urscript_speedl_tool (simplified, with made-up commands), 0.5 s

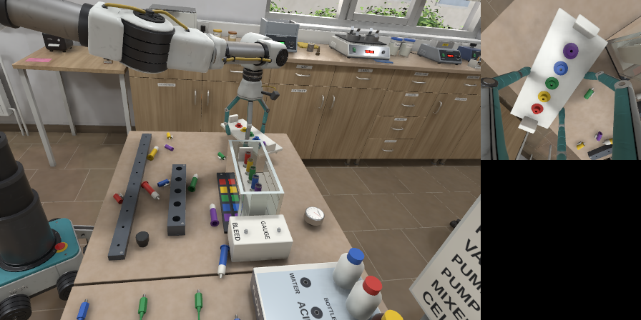R 62 467 847, 0 100 0, -83 0 -56, 115, tips 0 -75 198, 48 32 200, -50 32 200. Base. Camera 526, 6 55 83, 100 -10 0

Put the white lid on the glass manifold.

speedl(in_tool([0.000, 0.000, -0.004, 0.00, 0.00, 0.00]), a=5)
rq_move(109)
set_thumb([0.000, 0.000, 0.000])
set_index([0.003, 0.000, 0.000])
set_middle([-0.002, -0.002, 0.000])
set_base([0.000, 0.000, 0.000])
